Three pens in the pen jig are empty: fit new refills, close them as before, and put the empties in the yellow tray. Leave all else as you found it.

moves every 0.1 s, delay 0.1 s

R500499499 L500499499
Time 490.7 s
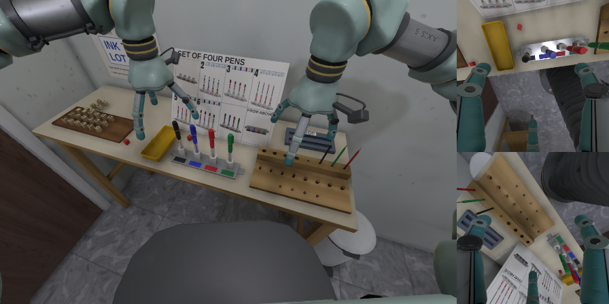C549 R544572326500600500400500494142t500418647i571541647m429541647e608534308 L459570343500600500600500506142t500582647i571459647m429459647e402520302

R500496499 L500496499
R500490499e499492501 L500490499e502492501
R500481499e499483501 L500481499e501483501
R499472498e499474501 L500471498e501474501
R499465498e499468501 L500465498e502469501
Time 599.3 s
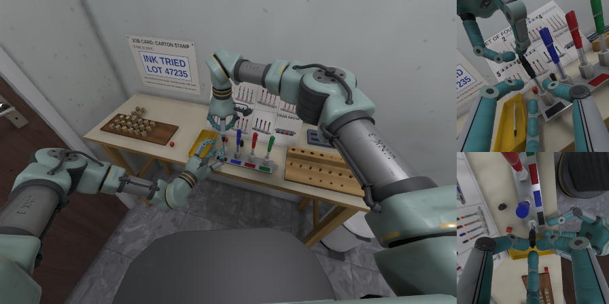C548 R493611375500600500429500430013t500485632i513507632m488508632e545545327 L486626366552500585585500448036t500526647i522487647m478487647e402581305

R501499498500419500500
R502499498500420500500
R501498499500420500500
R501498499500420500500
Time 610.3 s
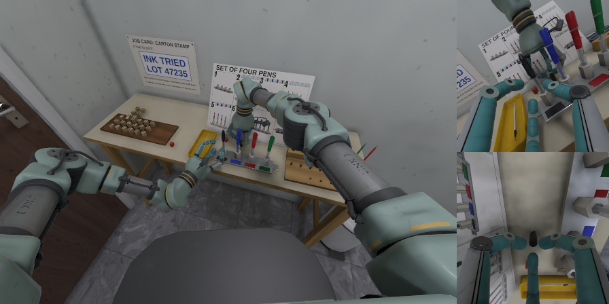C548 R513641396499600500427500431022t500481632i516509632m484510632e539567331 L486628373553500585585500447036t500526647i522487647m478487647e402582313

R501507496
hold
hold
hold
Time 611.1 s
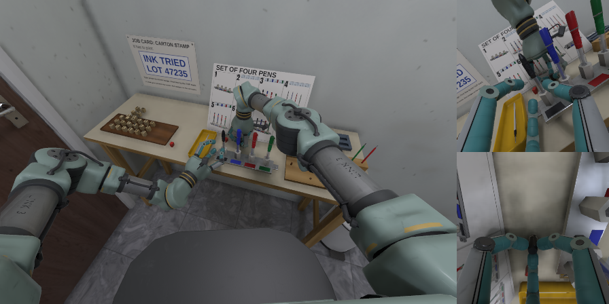C548 R512642389500600500428500431015t500485632i513507633m487508632e537567324 L485626366552500585585500448036t500526647i522487647m478487647e402580305

Ri496498500m504497500
Rt500499500i499500500m500499500
Rt500504496i493496494m506497495
Rt500509493i487492489m512493490
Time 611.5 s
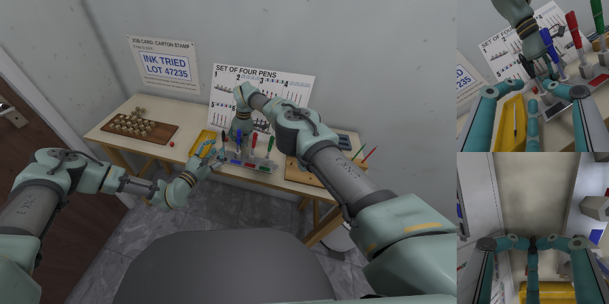C548 R512642389500600500428500431012t500486632i511507633m488507633e537567324 L485626366552500585585500448036t500526647i522487647m478487647e402580305

Rt500513491i483490485m517491486
Ri484491487
Rt500511492
hold
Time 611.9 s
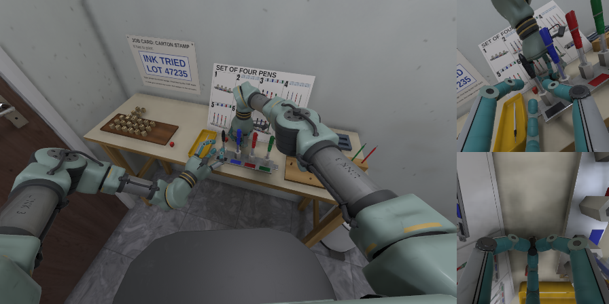C548 R512642389500600500428500431010t500487631i511507632m489506631e537567324 L485626366552500585585500448036t500526647i522487647m478487647e402580305

Rt500510494i486491489m514492490
Rt500507495i489493492m511494492
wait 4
R502498495
hold
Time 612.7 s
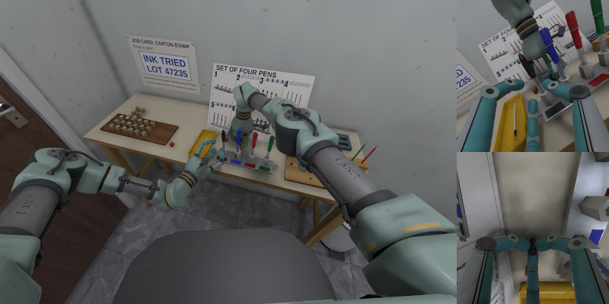C548 R512642389500600500428500431010t500487631i511506632m489506632e537567324 L485626366552500585585500448036t500526647i522487647m478487647e402580305

hold
hold
hold
R501480496
R501460496
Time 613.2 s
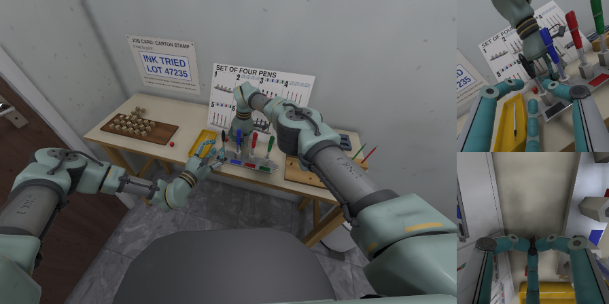C548 R512642389500600500428500431010t500487631i511506632m489506632e538566325 L485626366552500585585500448036t500526647i522487647m478487647e402580305

R502437496
R500424494
R495417490
R486417484t500508495i488492491
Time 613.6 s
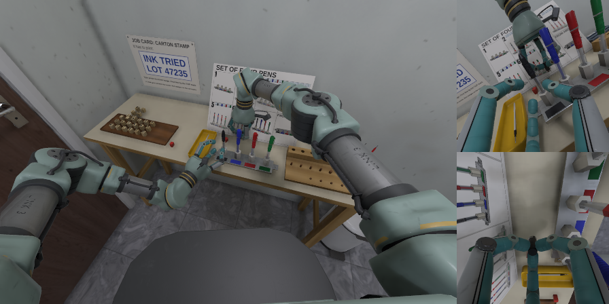C548 R512623389500600501428500431010t500487631i511506632m489506632e547552327 L486626366552500585585500448036t500526647i522487647m478487647e402580305

R471427474t500509494i488492490m512493490
R458441465499500499500i487491490m513493490
R453466462t500510493i486491489m514492489
R457488464
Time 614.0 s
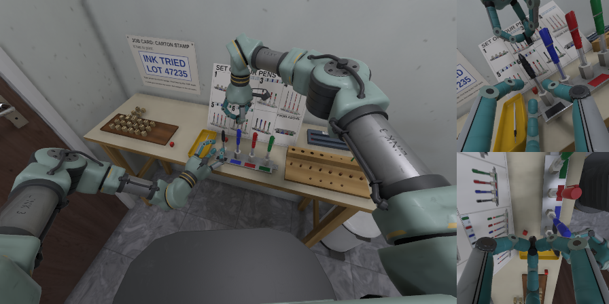C548 R503603388500600501427500431010t500487631i511506632m489506632e547540332 L486628372553500585585500447036t500526647i522487647m478487647e402582313

R471507475
R484516486
R495520493
R500519497
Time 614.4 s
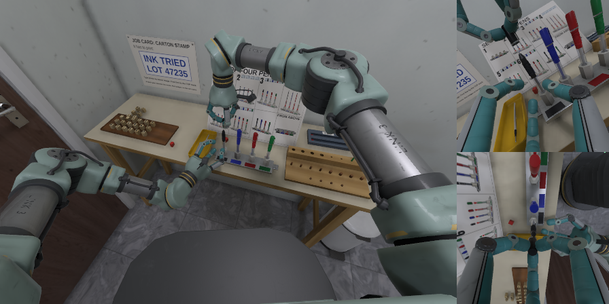C548 R493603375501600500428501431010t500487631i511506632m489506632e545540326 L486626366552500585585500448036t500526647i522487647m478487647e402580305

R501513498
hold
hold
hold
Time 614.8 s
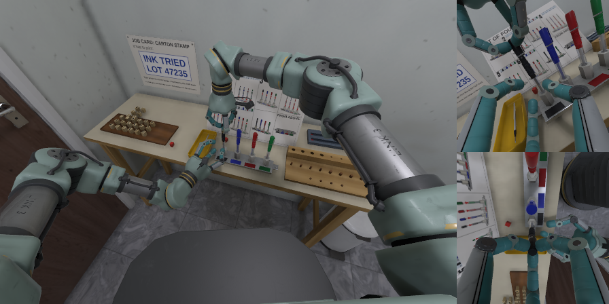C548 R493607374500600500428500431010t500487631i511506632m489506632e545542326 L485626366552500585585500448036t500526647i522487647m478487647e402580305

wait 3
R501500500
R501500501
hold
hold
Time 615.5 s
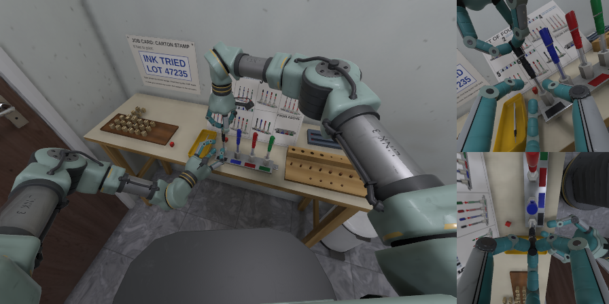C548 R493608375500600500428500431010t500487631i511506632m489506631e544542326 L485626366552500585585500448036t500526647i522487647m478487647e402580305

hold
hold
R501501498
R501504498
R501506498
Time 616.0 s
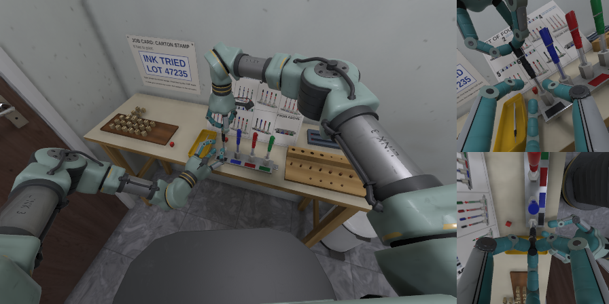C548 R493608375500600500428500431010t500487631i511506632m489506632e544543326 L485626366552500585585500448036t500526647i522487647m478487647e402580305

R501507499
R501507499
R501507499
R501506498t500511493i486490488m515492489
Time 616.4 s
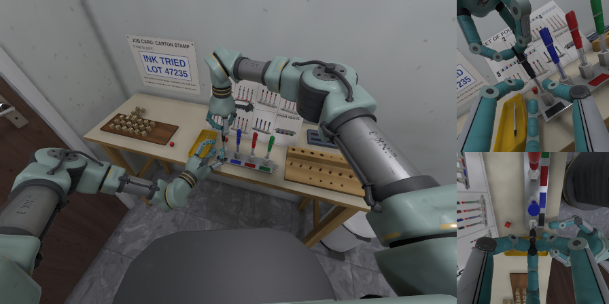C548 R493610375500600500428500431010t500487631i511506632m489506631e544544327 L485626366552500585585500448036t500526647i522487647m478487647e402580305

R502505498t500511492i485489487m515492488
R502501498
R502498498500500500500
R501497498
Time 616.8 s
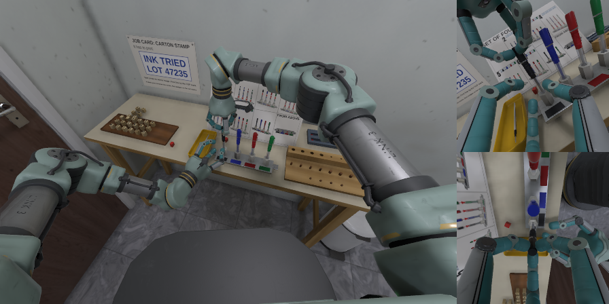C548 R493612382500600500427500431010t500487631i511506632m489506631e544546333 L486628373553500585585500447036t500526647i522487647m478487647e402582313

hold
hold
hold
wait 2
R502497499
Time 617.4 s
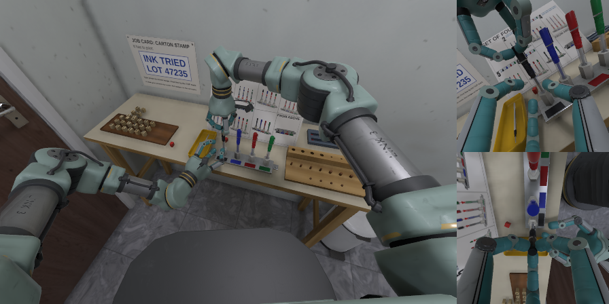C548 R493610375500600500428500431010t500487631i511506632m489506631e545544327 L486626366552500585585500448036t500526647i522487647m478487647e402580305

hold
hold
R501498498
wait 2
Rt500506496i492494494m508495494
Rt500500501i499500500m501500500
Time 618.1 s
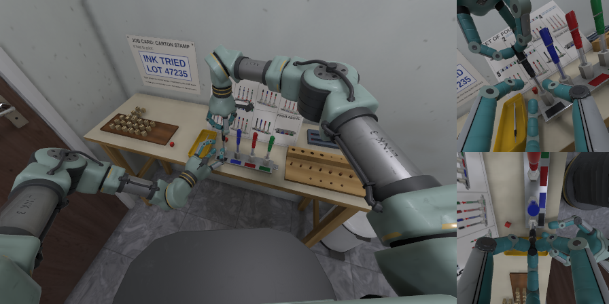C548 R493610375500600500428500431010t500487631i511506632m489506631e545544327 L485626366552500585585500448036t500526647i522487647m478487647e402580305

Rt500498500i501501500m499501500
Rt500497500i502501500m498501500
Rt500496499i503502499m497502499
hold
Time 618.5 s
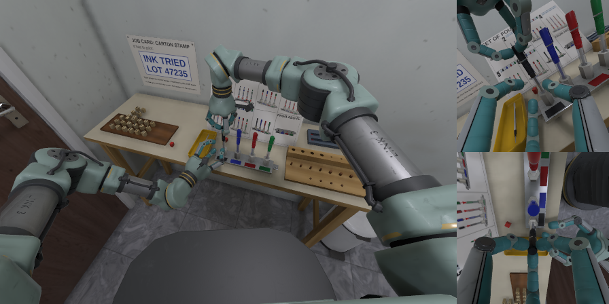C548 R493610375500600500428500431015t500484632i513507632m487507632e545544327 L485626366552500585585500448036t500526647i522487647m478487647e402580305

Rt500499500i503502500m498501500
Rt500500501m498501501
R501492498t500500501 L510498496
R501479498t500499501 L528498490
